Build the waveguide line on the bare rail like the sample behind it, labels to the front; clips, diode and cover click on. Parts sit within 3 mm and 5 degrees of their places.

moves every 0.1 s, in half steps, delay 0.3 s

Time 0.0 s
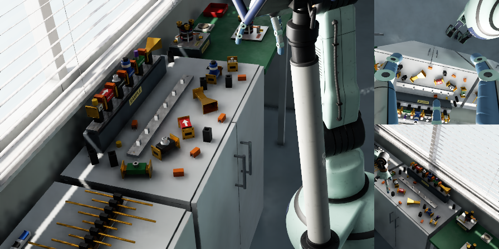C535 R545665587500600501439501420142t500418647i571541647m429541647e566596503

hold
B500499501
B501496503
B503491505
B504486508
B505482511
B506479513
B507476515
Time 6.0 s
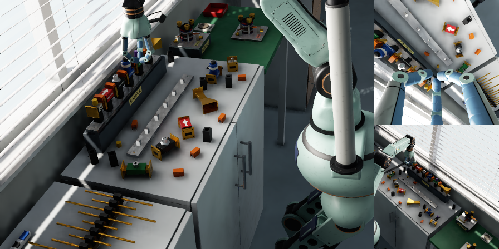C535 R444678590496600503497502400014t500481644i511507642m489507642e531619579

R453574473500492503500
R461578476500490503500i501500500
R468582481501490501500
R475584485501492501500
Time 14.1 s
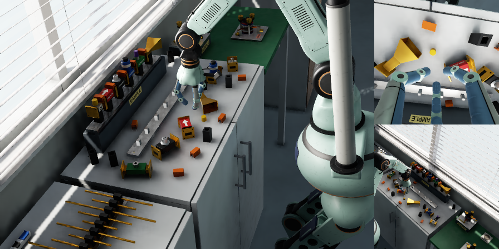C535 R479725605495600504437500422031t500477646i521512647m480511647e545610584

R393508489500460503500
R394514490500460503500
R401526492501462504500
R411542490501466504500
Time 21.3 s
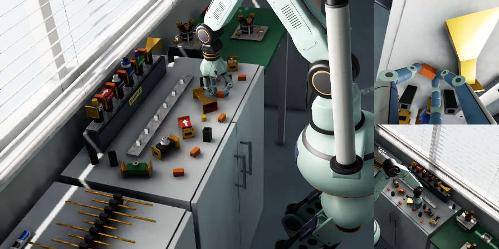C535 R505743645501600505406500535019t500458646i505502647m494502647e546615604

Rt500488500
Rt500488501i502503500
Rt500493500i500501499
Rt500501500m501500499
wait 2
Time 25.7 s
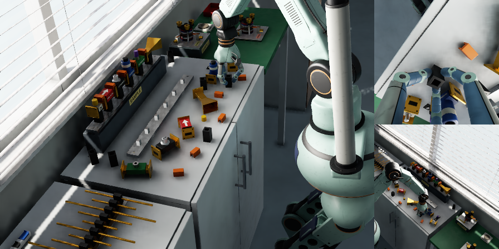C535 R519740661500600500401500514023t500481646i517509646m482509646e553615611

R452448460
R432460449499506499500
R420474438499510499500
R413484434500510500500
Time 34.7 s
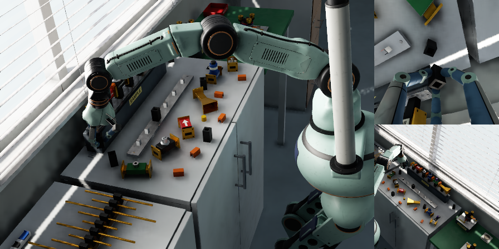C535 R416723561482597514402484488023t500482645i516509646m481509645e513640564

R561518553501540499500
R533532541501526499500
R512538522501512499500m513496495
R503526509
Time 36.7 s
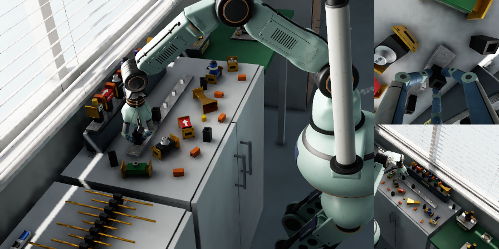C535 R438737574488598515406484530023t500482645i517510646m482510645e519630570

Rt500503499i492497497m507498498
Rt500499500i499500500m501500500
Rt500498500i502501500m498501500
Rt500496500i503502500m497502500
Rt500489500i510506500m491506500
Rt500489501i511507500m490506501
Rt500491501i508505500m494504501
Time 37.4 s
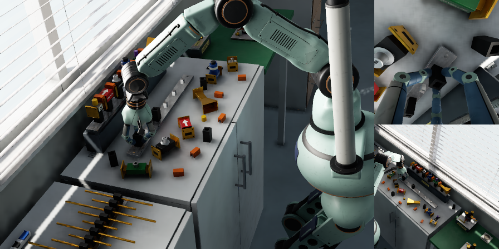C535 R439737574488598515406484530026t500481645i518510646m480511646e519630570

Ri503502500m498501501
hold
hold
R500488500
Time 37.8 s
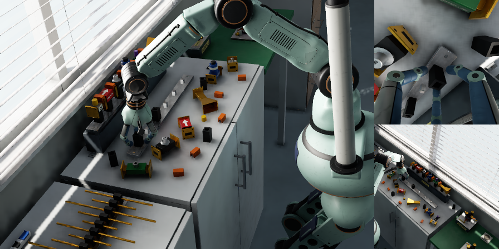C535 R438738574488598515406484530048t500469646i528516646m471516647e519631570

R500464500
R493448493499492499500
R481446482496480493500
R460458466495464489500
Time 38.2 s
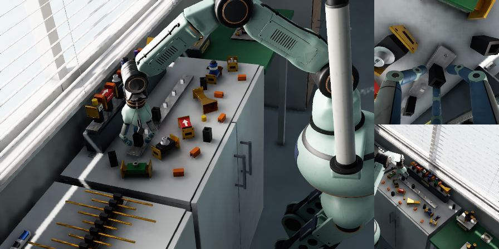C535 R438734574488598515406484530048t500469646i528516646m472516647e521629570

R439476447492452486500
R431494436491446484500
R430510434489444486500
R446526449490454490500
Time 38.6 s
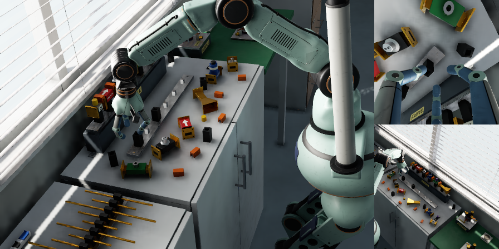C535 R431725567493599509400492506048t500469646i528516646m472516647e516634568

R470538471493472496500
R485532487496486498500
hold
R499504499
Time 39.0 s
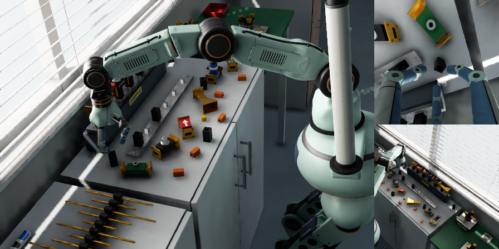C535 R419729556500600501404500473048t500469646i528516646m472516647e505655564

hold
hold
R500514500t500504500i496498500m505497500
R500528500500502500500
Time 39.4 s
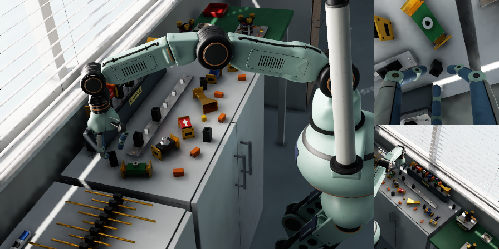C535 R419731555500600500404500471048t500469646i528516646m472516647e504657564

R500534500t500504500i496498500m505497500
R499530501t500504500i496498500m505497499
R500524500t500504500i496498500m505497500
R500518500t500504500i496498500m505497500
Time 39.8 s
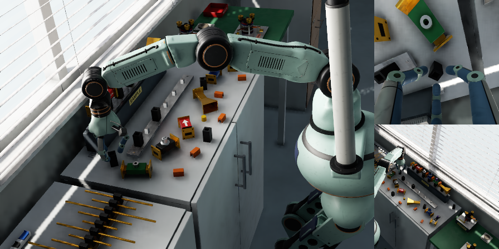C535 R419736555500600500404500472040t500472646i524514646m476514647e504659564

R500510500t500504500i496497500m504498500
Rt500504500i496497500m505497500
Rt500504500i496497500m505497500
Rt500501500i499499500m502499500
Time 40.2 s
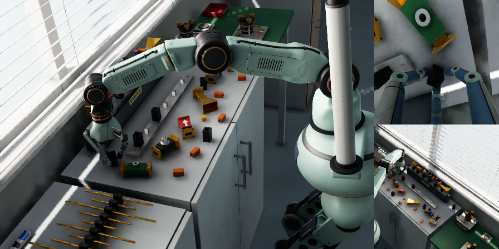C535 R418740555500600500404500472029t500477646i520512646m481511647e503660564

Rt500504498i494497497m506497497
Rt500508496i488494494m511494493
Rt500511495i485492492m514492492
R500496500t500510496m513493493
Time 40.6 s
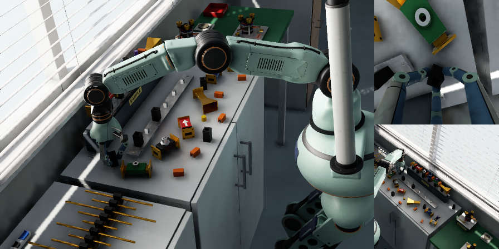C535 R419740555500600500404500472026t500478647i520511647m483510647e503660564

R500478500i486493493
R501458501500502500500t500509496
R508440512500510500500
R516430523500520500500
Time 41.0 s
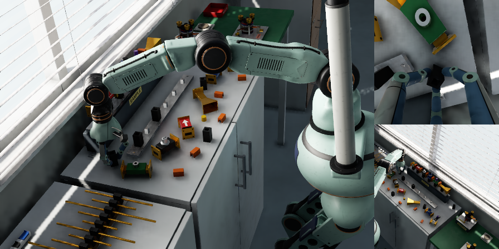C535 R418738555500600500404500472024t500480646i519510646m484509646e503660564

R531438542500530500500
R545456559499534499500
R553472571499536499500
R555484575501538499500
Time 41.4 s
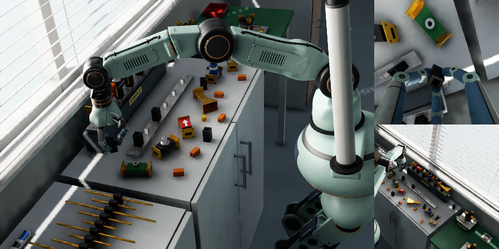C535 R422725560499600500401499486024t500480646i519510646m484509646e508648567

R556494577501538499500
R556504577500538500500
R553514571500534500500
R545522559501528499500
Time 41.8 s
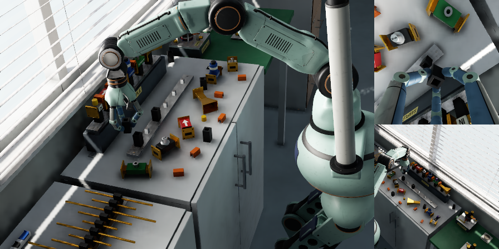C535 R434721576500600500401500514024t500480646i519510646m484509646e517633575

R529530539501518499500
R514532520
R505522506499502499500m513495493
hold
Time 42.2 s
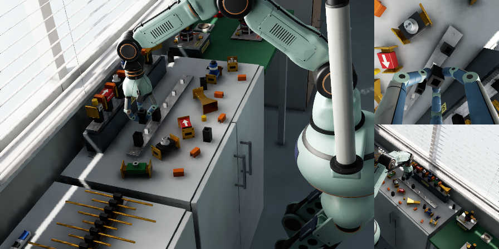C535 R444726589499600500406499535024t500480646i518510646m484509646e522628581

hold
hold
R499506501500504500500
R496512504497506500500
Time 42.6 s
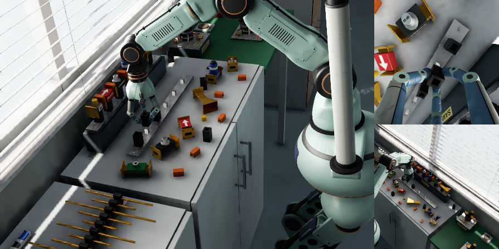C535 R445728590500600499407500536024t500480646i519510646m484509646e522628581

R497516503497506500500
R499516501
R500514500
R500512500
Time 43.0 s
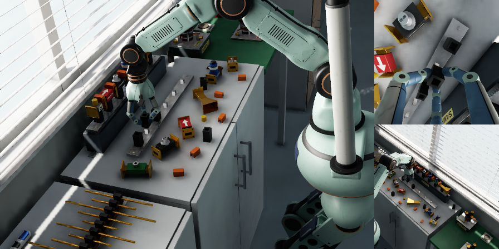C535 R444731591500600498408501539024t500480646i519510646m484509646e521630582

R500516500
R500520500
R500520500
R500518500
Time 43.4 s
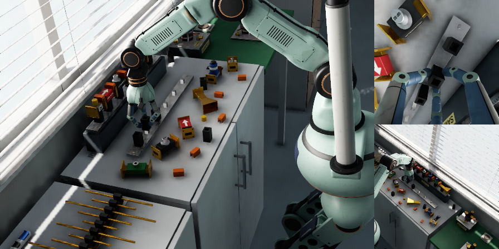C535 R444734591500600498408501539024t500480646i519510646m484509646e520631582

R500510500
hold
hold
R500502500t500504498i493496497m506497497
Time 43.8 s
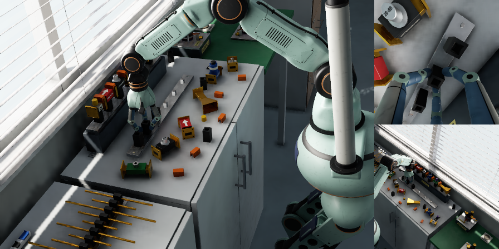C535 R444738591500600498408501539024t500480646i519510646m484509646e519633582

Rt500499500i499500500m501500500
Rt500498500i502501500m498501500
Rt500496500i503502500m497502500
Rt500490500i508505500m490506500
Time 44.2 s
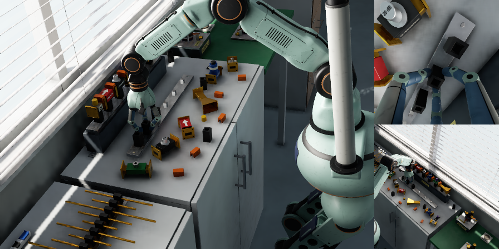C535 R444738591500600498408501539026t500479646i519511646m483509646e519633582

Ri509505500m489507500
Ri506504500m492505500
hold
Rt500499501m499501501
hold
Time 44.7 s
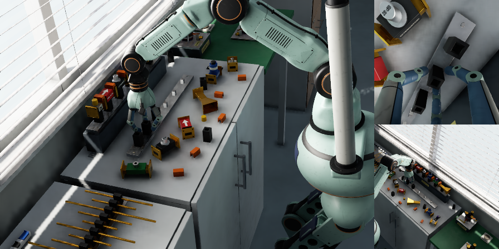C535 R444738591500600498408501539044t500470646i527515646m474515646e519633582

R500488500
R500466500
R511452497
R530450494
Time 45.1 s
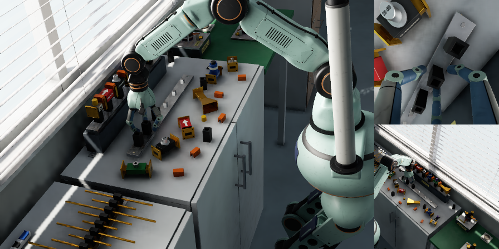C535 R444737591500600498408501539048t500468647i528516646m472516647e519632582

R554458487500498500500
R578470481500496500500
R594480477501496499500
R598490476501496499500
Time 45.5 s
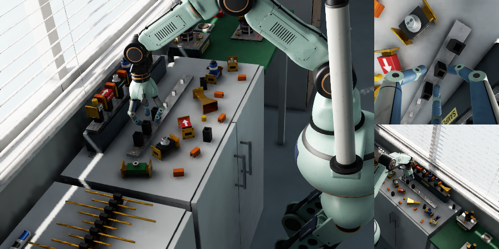C535 R450727589499600498408500539048t500468647i528516646m472516647e526623581

R600496474501496499500
R598500476501496499500
R597508477500496497500
R595516479500496497500
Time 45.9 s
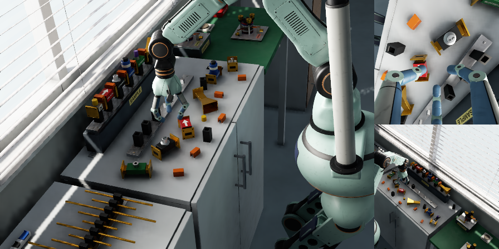C535 R472724584499600499407499536048t500468647i528516646m472516647e542611578

R577522482
R548530487500498500500
R524528494
hold
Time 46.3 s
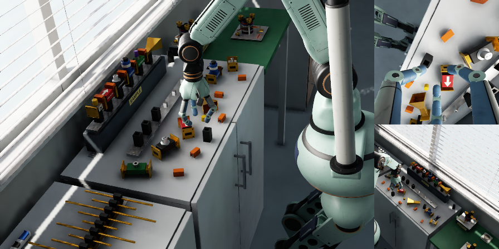C535 R492728579500600500406500533048t500468647i528516646m472516647e553604577

hold
R500500500
hold
R499508499t500505500i496498500m505497500
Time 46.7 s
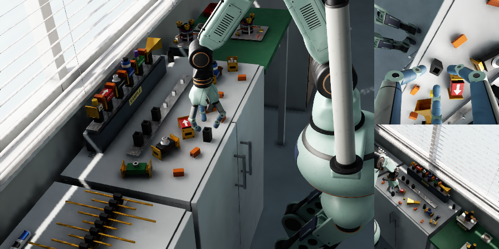C535 R495731579499600500405499533048t500468647i528516646m472516647e553604577

R499522499
R499532499501502499500t500505500i496498500m505497500
R499534499t500505500i496498500m505497500
R499528499500500500500t500505500i496498500m505497500
R500522500t500505500i496498500m505497500
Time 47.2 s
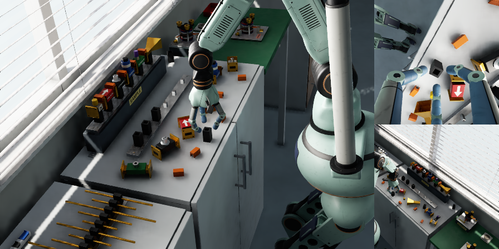C535 R495734578500600500406500533041t500472647i525515646m476514647e550606577

R501514501t500505500i496498500m505497500
Rt500505500i496497500m505497500
Rt500505500m505497500
Rt500502499i498498499m504498498
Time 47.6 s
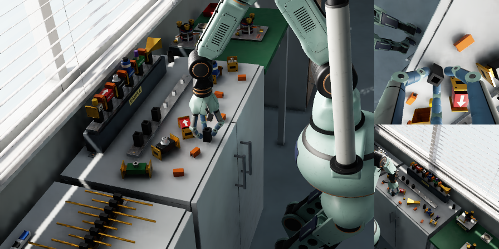C535 R495740578500600500406500533030t500478647i521513646m481511647e546608577

Rt500506497i492495496m508495495
Rt500510495i487492493m513493492
Rt500511495i485492493m514492493
Rm513493493
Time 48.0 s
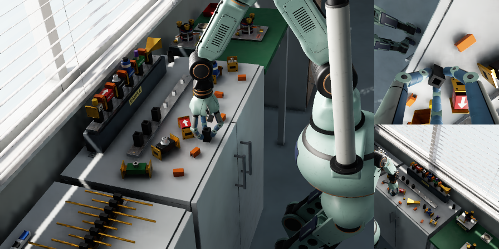C535 R495740578500600500406500533025t500480647i520512647m483510647e546608577

R500488500t500509496i486494494
R500466500
R493446507i486495494m514494493
R482434522
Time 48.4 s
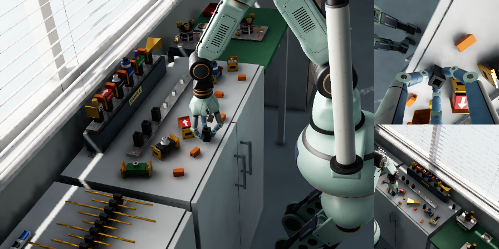C535 R495740578500600500406500533022t500482646i519510646m484509646e547608577

R469438543
R454452562
R444470575500502500500
R440482582
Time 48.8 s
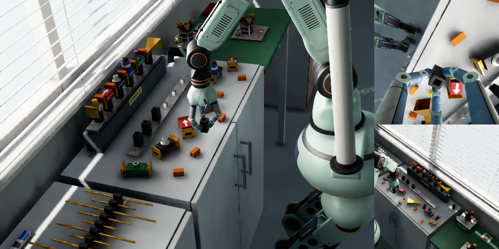C535 R492728582500600500406500533022t500482646i519510646m484509646e553604578

R441490580
R443496582
R443502582
R441504583500502500500
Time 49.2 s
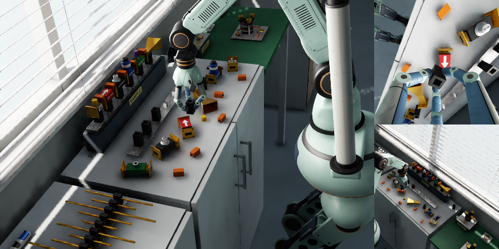C535 R480721598500600500406500534022t500482646i519510646m484509646e546609583

R443510579
R446520573i485496494m514495493
R459528558
R475534538
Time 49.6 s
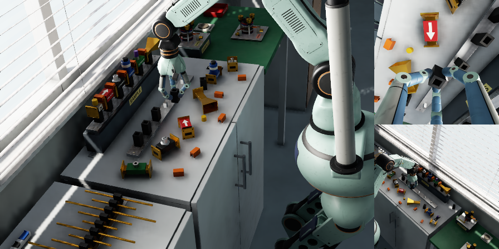C535 R467722617501600499406501535022t500482646i519510646m484509646e536618592

R490526515
R497512503
hold
R500500500501500501500
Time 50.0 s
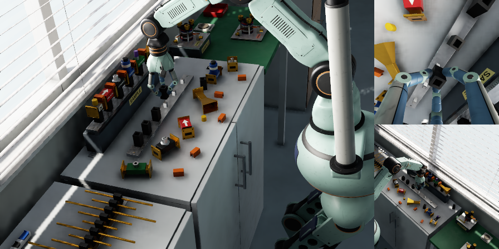C535 R459728628501600499406501535022t500483646i518511646m484509646e529626597

hold
Rt500507497m516495493
R501504501
R503510506499500501500
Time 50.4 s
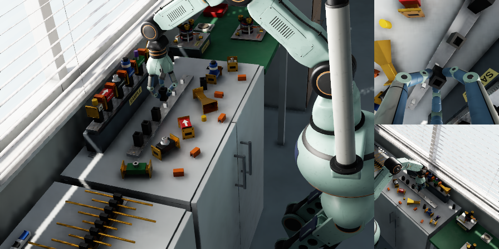C535 R459729628500600500406500535022t500483646i518511646m484509646e529626597

R504516507
R503518506
R500516503
R500514500
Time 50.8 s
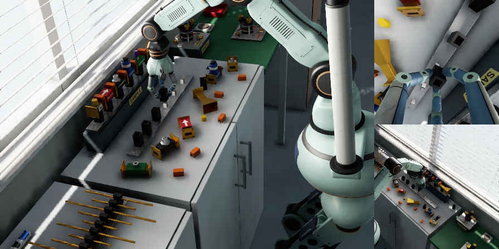C535 R459730629500600500406500535022t500483646i519511646m484510646e529626598

R500514500
R500520500
R499524501
R499522501
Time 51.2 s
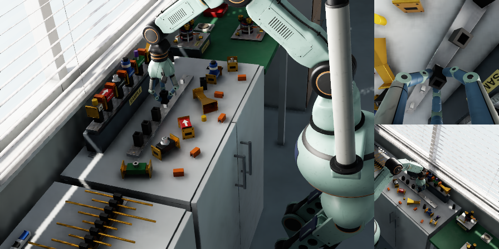C535 R459733629499600499406500535022t500484645i519511646m484510646e528628598

R500516503
R500508503
hold
hold
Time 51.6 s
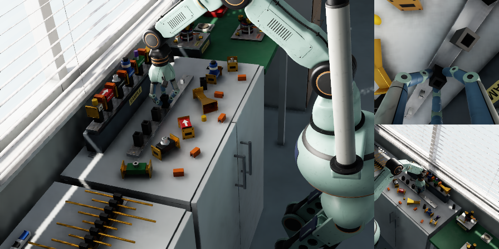C535 R459738629500600499406500535022t500483646i519511646m484509646e526629599

Rt500503499i492498497m508498497
Rt500501500i499500500m501500500
Rt500498500i502501500m498501500
Rt500496500i503502500m496502500
R499504501t500488500i508506500m489507500
Rt500485500i510507500m489507500
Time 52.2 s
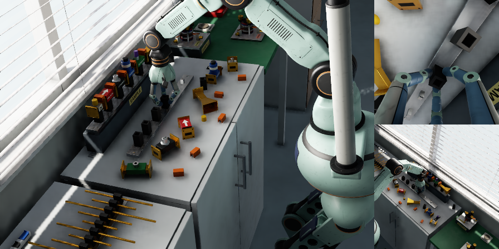C535 R460738629499600499406500535023t500482646i521511646m484509646e526629599

Rt500490500i507505500m492505500
Ri501501500
hold
hold
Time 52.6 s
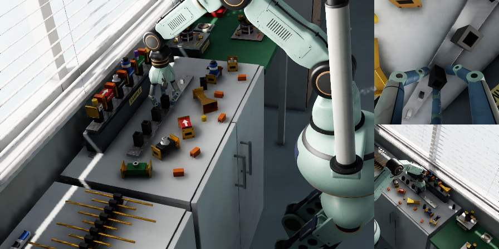C535 R459739629499600499406500535046t500470646i528516646m475515646e526630599

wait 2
R500488500
R500468500
R505456506500498500500
R517452515500494500500
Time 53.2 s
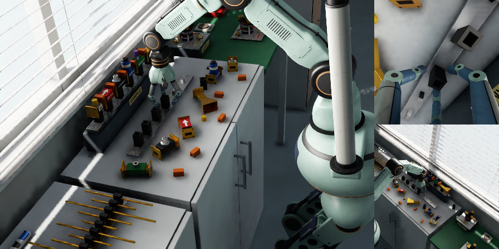C535 R459738629500600499406500535048t500468646i528516646m473516646e526629599

R533460532500488500500
R552470550500480500500
R565480560500476500500
R570490563500474500500
